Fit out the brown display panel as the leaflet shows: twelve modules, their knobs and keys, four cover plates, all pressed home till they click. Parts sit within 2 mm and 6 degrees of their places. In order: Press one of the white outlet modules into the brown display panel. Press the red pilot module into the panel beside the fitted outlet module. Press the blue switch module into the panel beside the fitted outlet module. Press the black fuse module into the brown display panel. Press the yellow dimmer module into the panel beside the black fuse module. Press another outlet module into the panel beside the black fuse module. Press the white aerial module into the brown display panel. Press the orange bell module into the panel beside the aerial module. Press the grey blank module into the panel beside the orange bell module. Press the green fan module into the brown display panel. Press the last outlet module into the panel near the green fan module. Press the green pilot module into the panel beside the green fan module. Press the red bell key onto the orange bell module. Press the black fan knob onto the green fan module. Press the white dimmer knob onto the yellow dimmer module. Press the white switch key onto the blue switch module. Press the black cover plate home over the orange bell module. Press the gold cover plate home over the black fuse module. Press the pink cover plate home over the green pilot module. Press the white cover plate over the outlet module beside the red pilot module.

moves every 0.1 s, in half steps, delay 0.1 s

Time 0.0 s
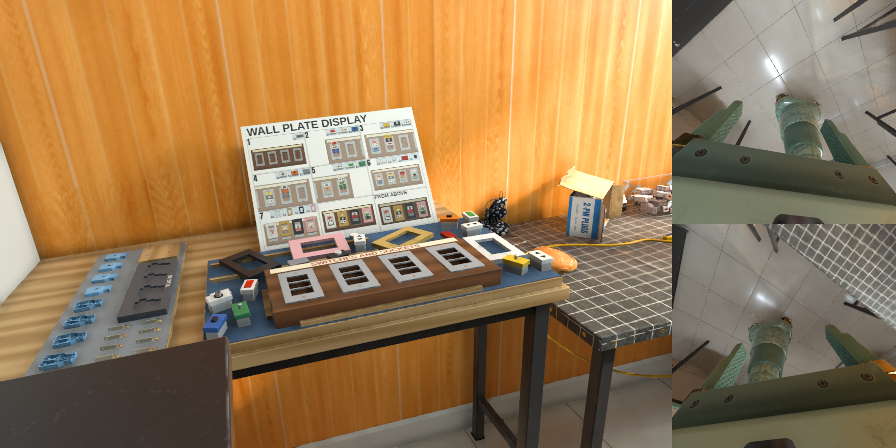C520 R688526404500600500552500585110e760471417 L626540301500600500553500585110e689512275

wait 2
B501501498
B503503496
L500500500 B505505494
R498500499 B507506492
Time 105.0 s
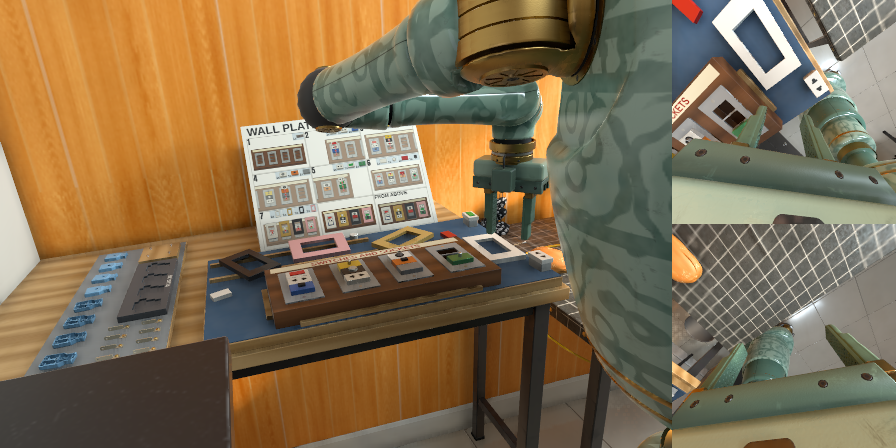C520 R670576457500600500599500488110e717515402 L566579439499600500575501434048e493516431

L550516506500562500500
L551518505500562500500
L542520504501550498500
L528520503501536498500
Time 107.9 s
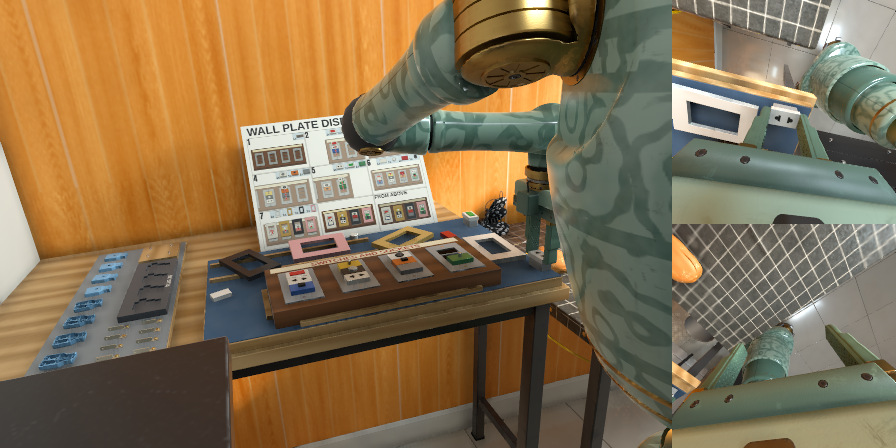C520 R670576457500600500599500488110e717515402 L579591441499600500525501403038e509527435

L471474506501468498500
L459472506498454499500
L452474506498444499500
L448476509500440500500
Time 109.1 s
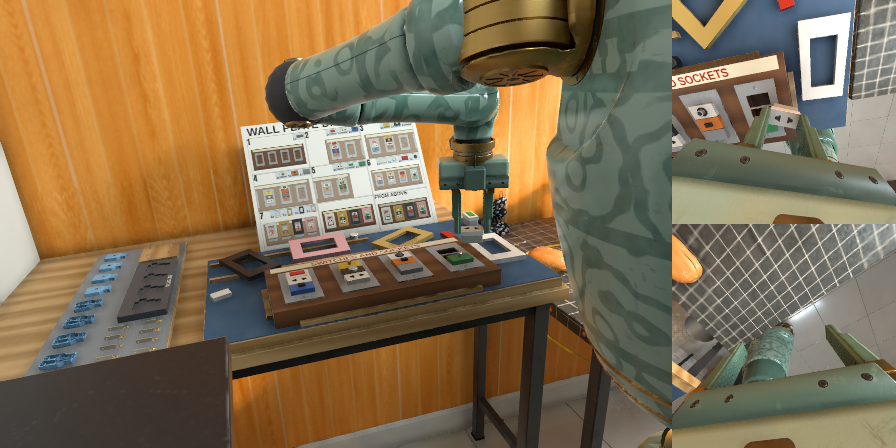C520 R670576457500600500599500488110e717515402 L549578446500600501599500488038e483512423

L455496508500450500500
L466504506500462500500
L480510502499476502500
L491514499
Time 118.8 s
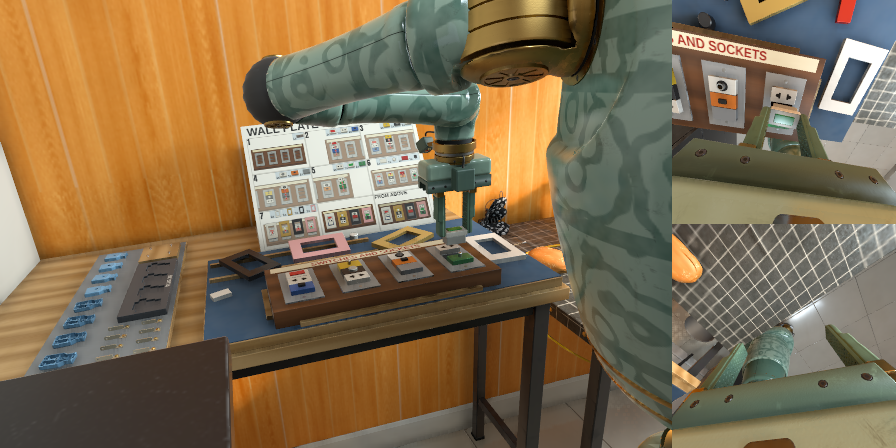C520 R670576457500600500599500488110e717515402 L542578443500600501598500521038e476511416

L500514500
L500510500
L500506500
L500504500
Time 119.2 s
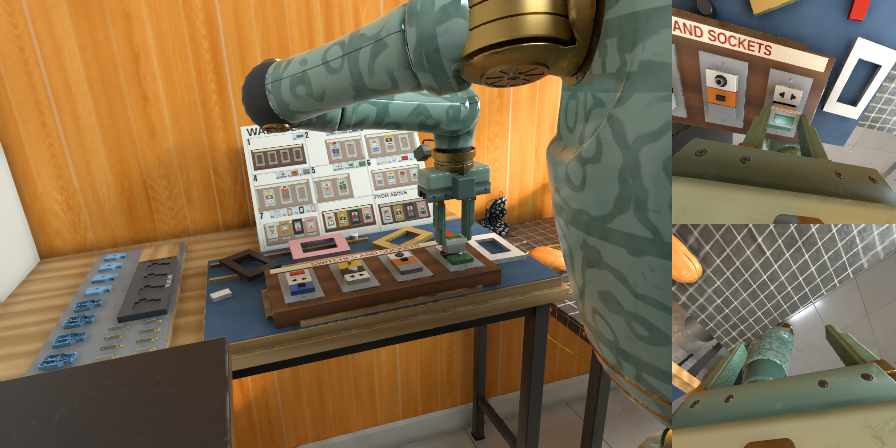C520 R670576457500600500599500488110e717515402 L542581442500600500597500523038e476512415

hold
hold
hold
L499502497
L499506497500498500500
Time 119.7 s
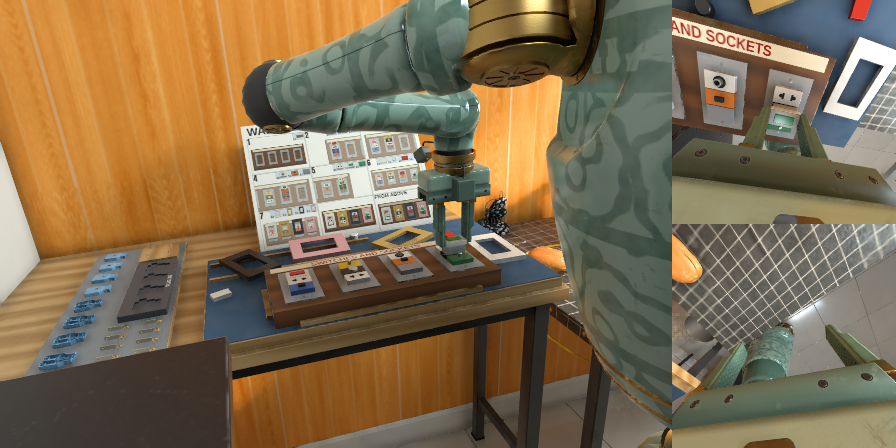C520 R670576457500600500599500488110e717515402 L542581442500600501597500523038e476512415

L499512497
L501514498
L500514500
L500510500
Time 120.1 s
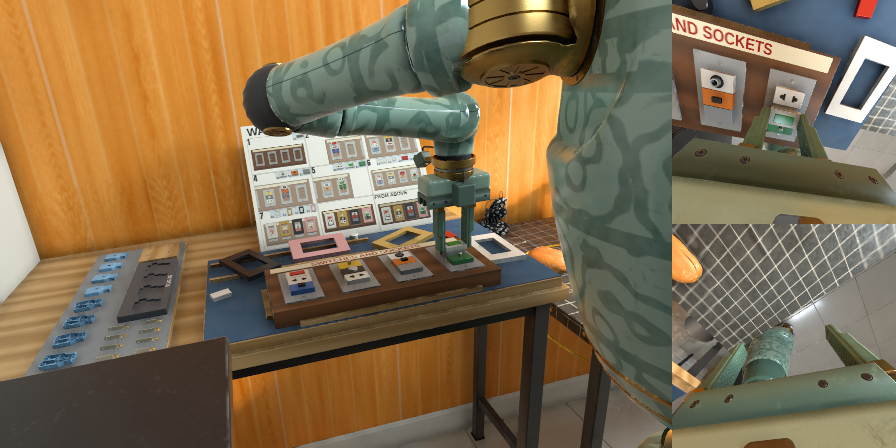C520 R670576457500600500599500488110e717515402 L542584442500600501597500524038e477513415

L499506497
hold
hold
L499512497
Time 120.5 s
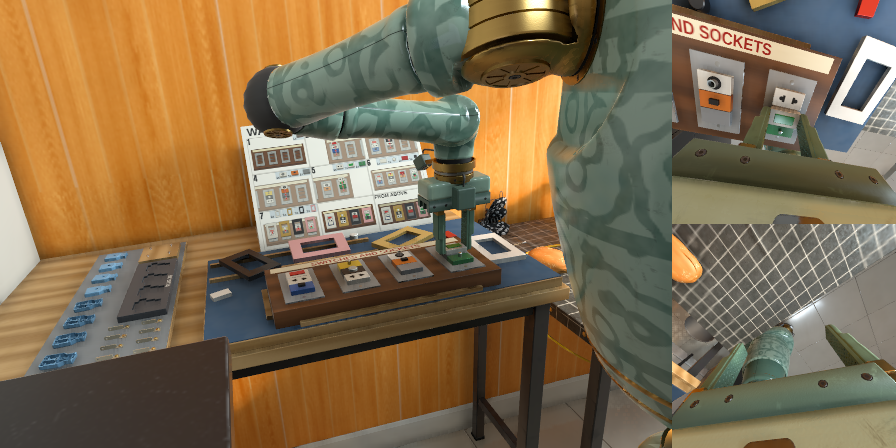C520 R670576457500600500599500488110e717515402 L542585442500600501597500524038e477514415

L501520498
L501524498
L499526497
L499522497
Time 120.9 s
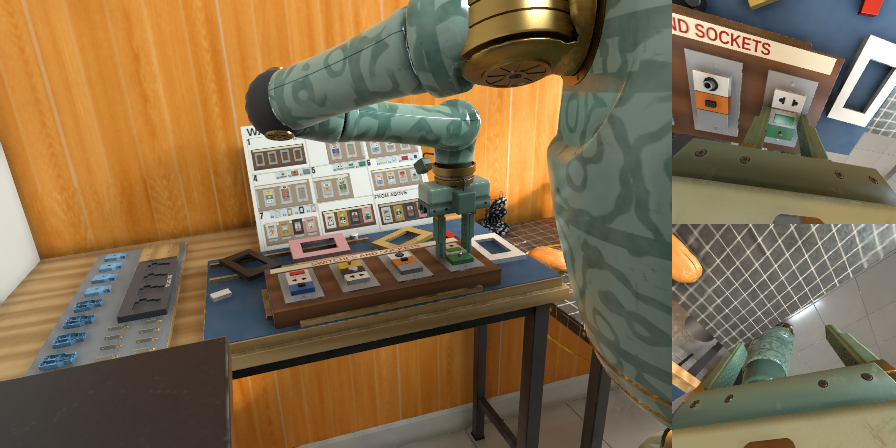C520 R670576457500600500599500488110e717515402 L542587442499600501597500524038e477515415

hold
L499512497
L499504497
L499502497
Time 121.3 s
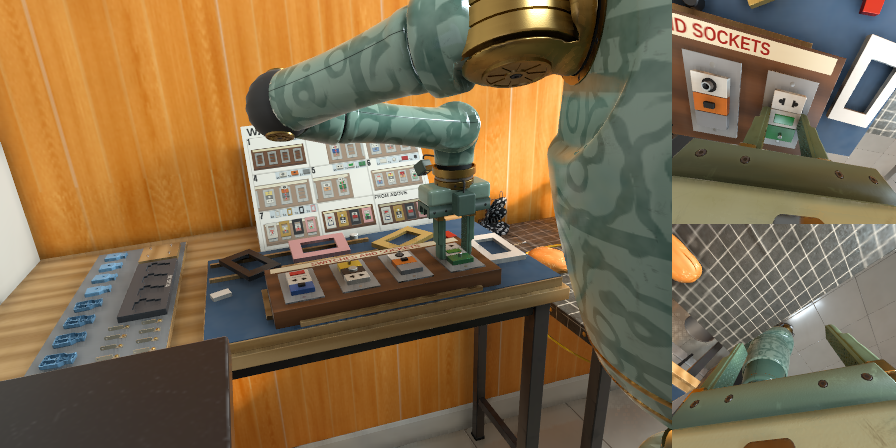C520 R670576457500600500599500488110e717515402 L542587442500600501597500524038e477515415

hold
hold
hold
L500500500500500500500
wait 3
L498500499500500500510
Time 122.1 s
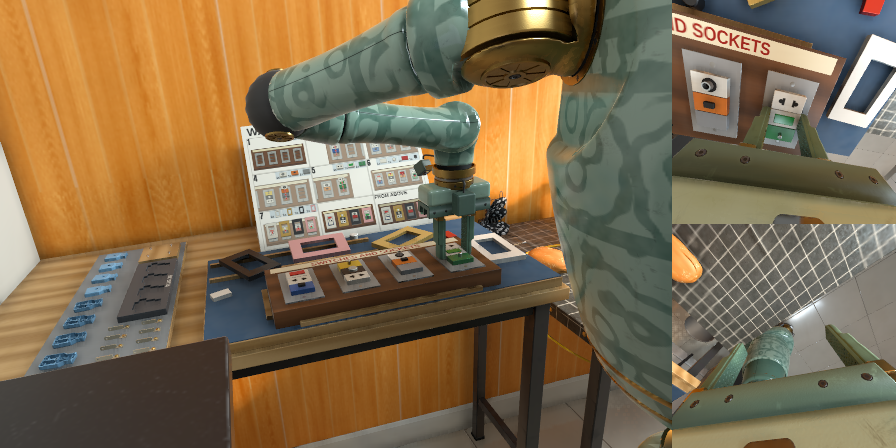C520 R670576457500600500599500488110e717515402 L542587442500600501597500524038e477515415

L498500499500500500508
L501500498
L501498498498500499500
L501496498
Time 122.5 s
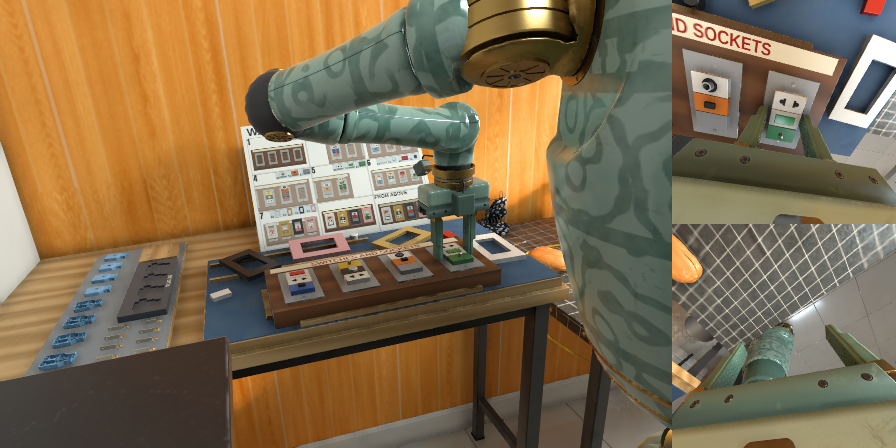C520 R670576457500600500599500488110e717515402 L541587442500600501597500524046e477515415

L500478500500502500500
L501456503500504500500
L504460521500522500500
L507478544500544500500
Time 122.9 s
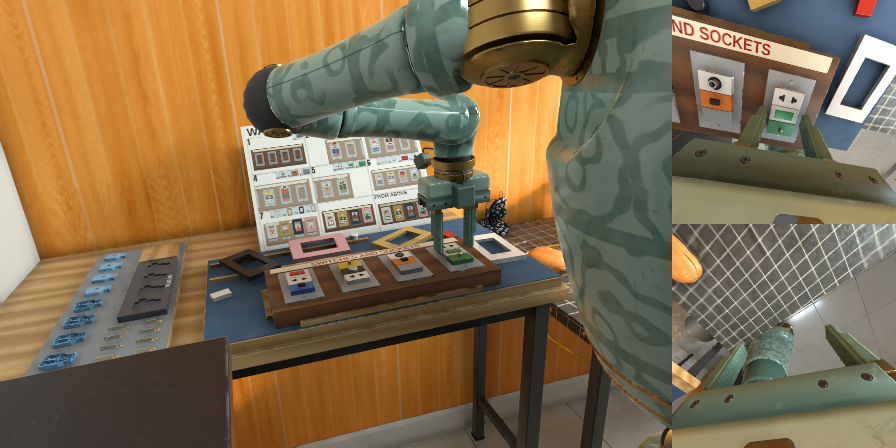C520 R670576457500600500599500488110e717515402 L542583442500600500597500522046e476513415

L510492557500556500500
L511498560500560500500
L510504557502560501500
L510506557502560501500
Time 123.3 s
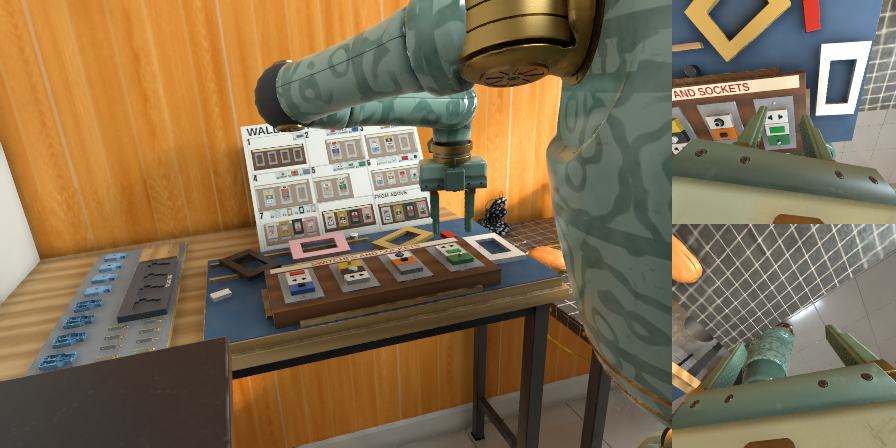C520 R670576457500600500599500488110e717515402 L544580453500600500599500484046e480513420

L510508557500562500500
L512508558500562500500
L512510558503560499500
L510512557503560499500
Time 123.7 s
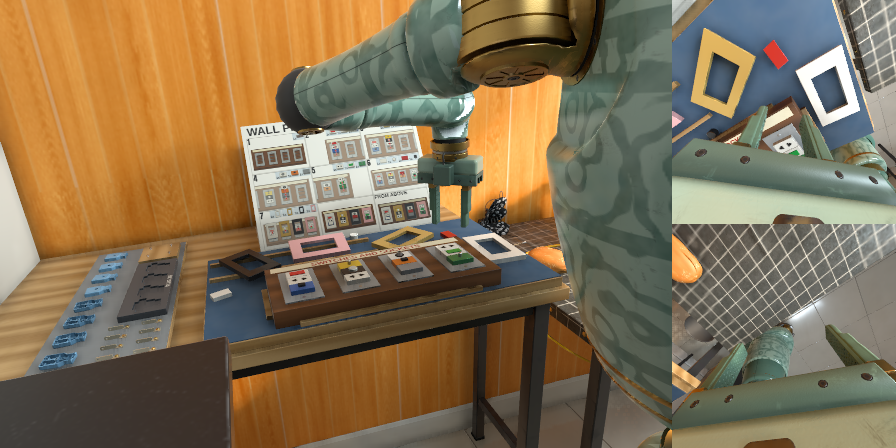C520 R670576457500600500599500488110e717515402 L546581466500600499582500442046e487515426

L510514557502560501500
L509518555502558501500
L508520545502548501500
L507520532502534501500
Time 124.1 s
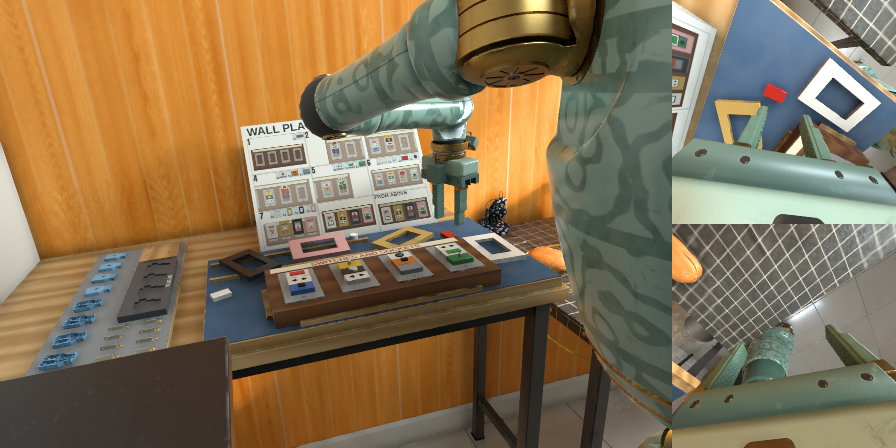C520 R670576457500600500599500488110e717515402 L548584478500600500549500413046e495519431

L503518518503520499500
L501514505
L498510499
hold
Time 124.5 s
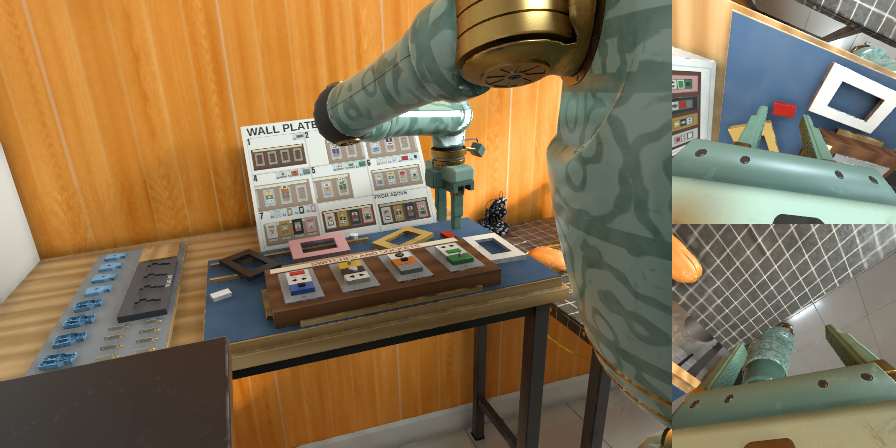C520 R670576457500600500599500488110e717515402 L549589483500600500533500406046e499522432

hold
L500500500
hold
hold
L501510498498500499496
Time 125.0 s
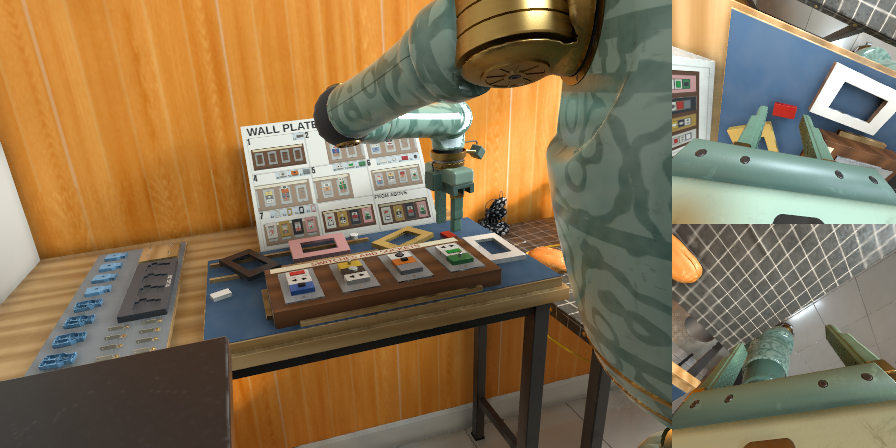C520 R670576457500600500599500488110e717515402 L549589483500600501533501406046e499522432

L501522498
L500526500
L500520500
L499512497
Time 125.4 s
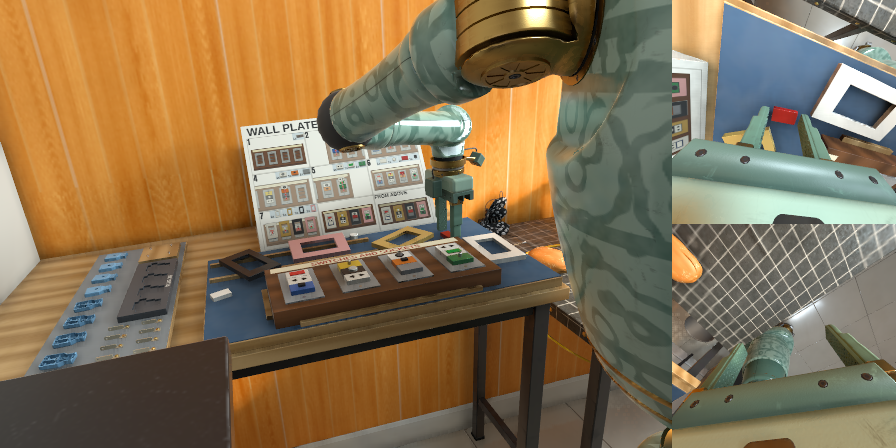C520 R670576457500600500599500488110e717515402 L549594483500600500533500406042e500524432

hold
hold
L500498500
L500498500500500500480
hold
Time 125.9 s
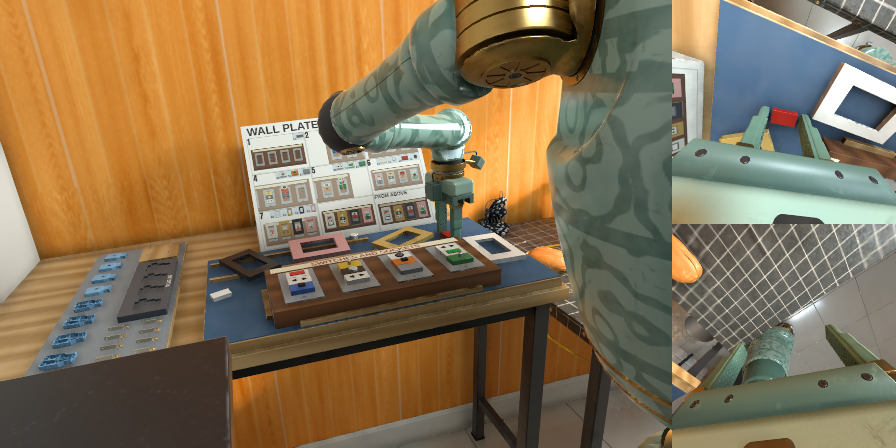C520 R670576457500600500599500488110e717515402 L549595483500600500534500406042e500525432

hold
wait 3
L500494500
L498472499502498501500
L495452492502494501500
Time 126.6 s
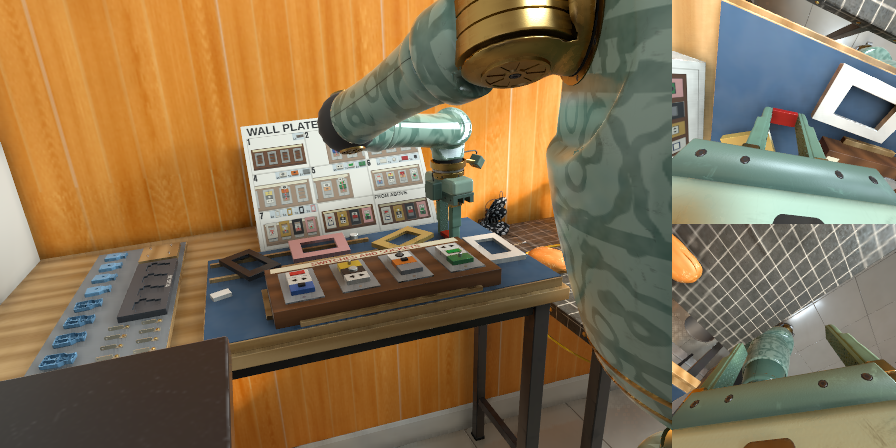C520 R670576457500600500599500488110e717515402 L549594483500600500534500406033e500525432

L481450470500474500500
L466460447500452500500
L457470435498442499500
L457478432498440499500
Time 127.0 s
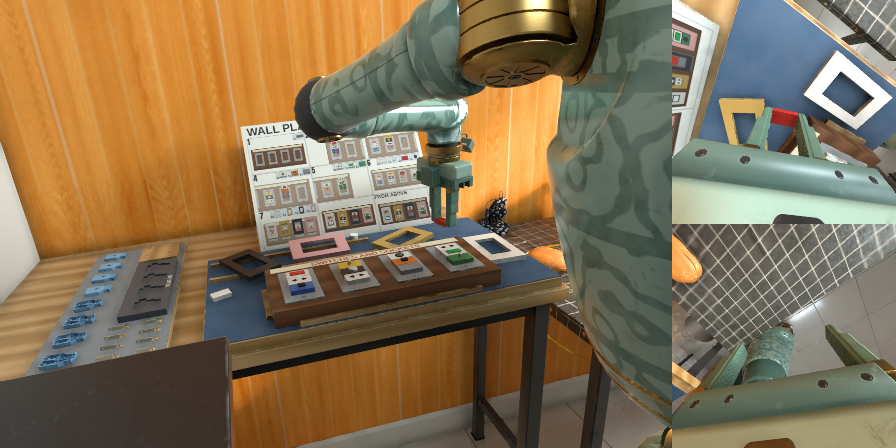C520 R670576457500600500599500488110e717515402 L544584475500600502555501417033e492519428

L457482432498438499500
L457482432497438501500
L457484432497438501500
L458486430498438499500
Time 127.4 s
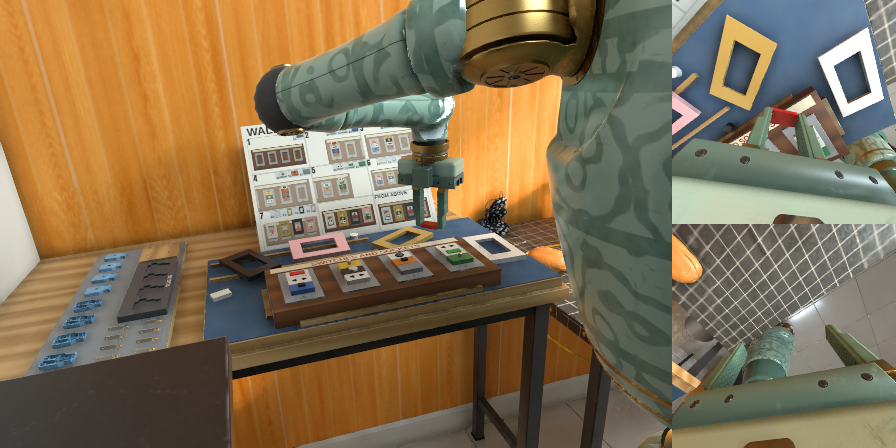C520 R670576457500600500599500488110e717515402 L535580461500600501586501450033e480514419

L456488429498440499500
L455490431498440499500
L457492435498440499500
L461496437498442499500
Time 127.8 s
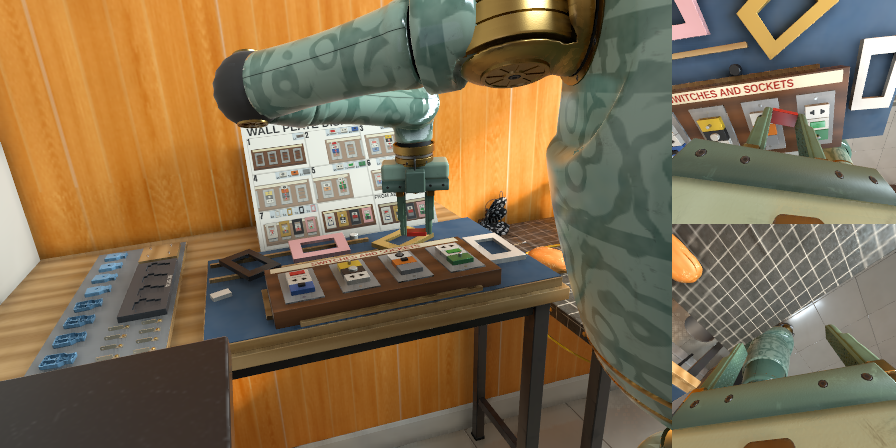C520 R670576457500600500599500488110e717515402 L525578446500600501600500493033e470508406

L470502449500454500500
L477510465499470502500
L488514481497484501500
L497516493
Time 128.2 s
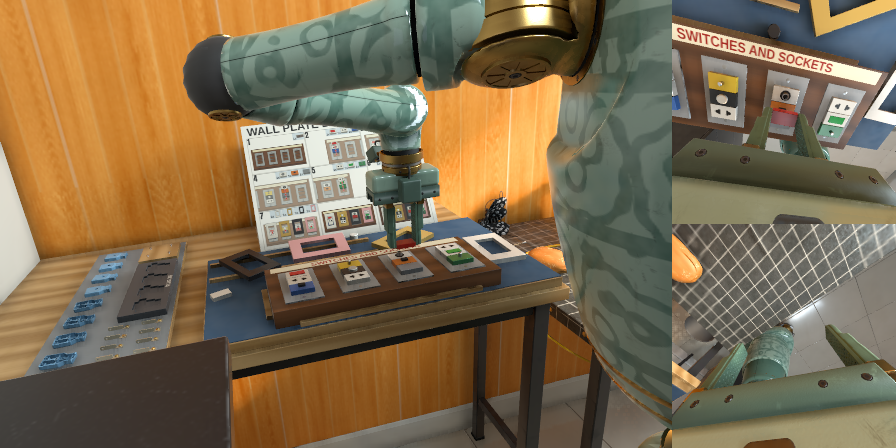C520 R670576457500600500599500488110e717515402 L519579437500600501597500522033e464504395

L500514500500500500500
L500510500
L500506500
hold
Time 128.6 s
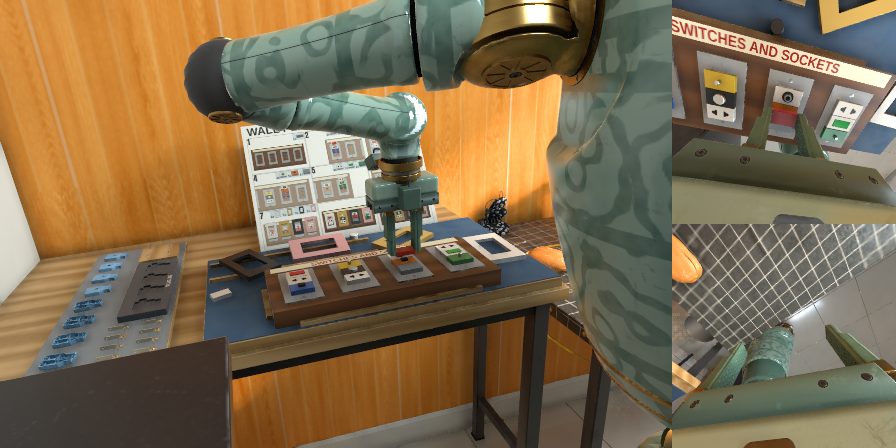C520 R670576457500600500599500488110e717515402 L519582437500600500597500523033e464505395

hold
L500500500
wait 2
L499502497
L499506497
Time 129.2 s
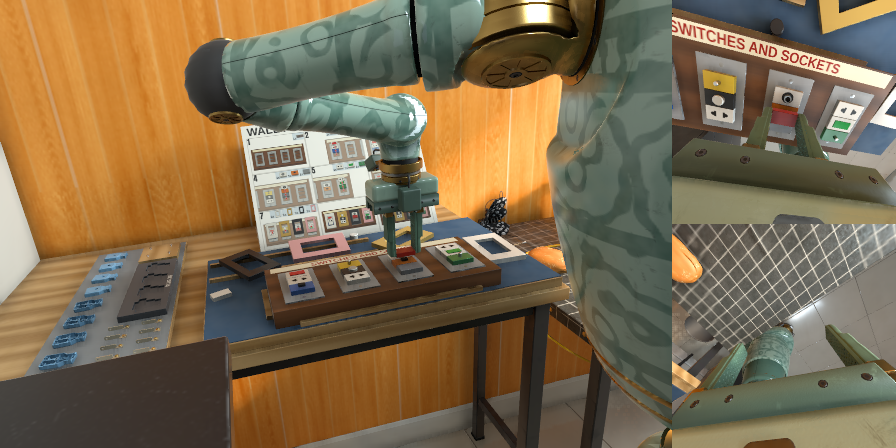C520 R670576457500600500599500488110e717515402 L519582437500600500597500523033e465505395

L501510498
L500514500
L500514500
L501512498
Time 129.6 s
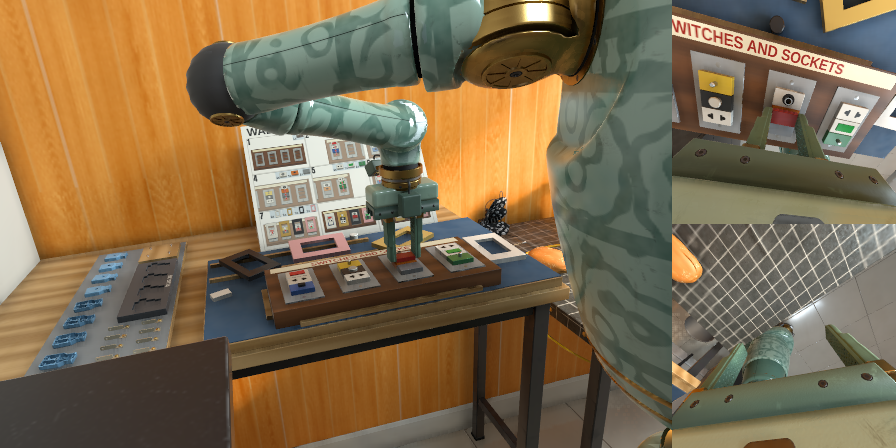C520 R670576457500600500599500488110e717515402 L519585437500600500597500523033e465506396

L501510498
hold
L500506500
L501502498
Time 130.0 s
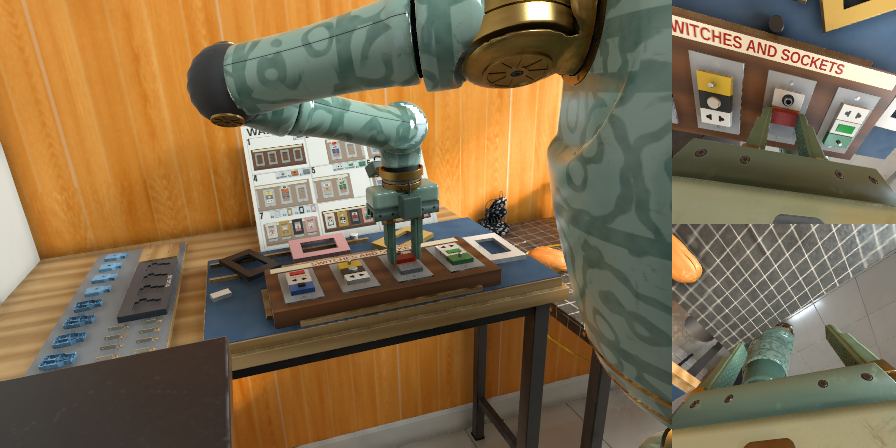C520 R670576457500600500599500488110e717515402 L519585437500600501597500523033e465506396

hold
L501500498
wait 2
L500500500500502500510
L500500500500502500507
